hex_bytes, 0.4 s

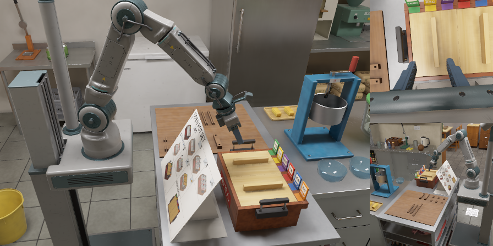R 203 625 931, 41 91 5, 13 0 -99, 53. Base. Camera 859, 1 52 85, 100 -1 0

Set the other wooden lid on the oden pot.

done
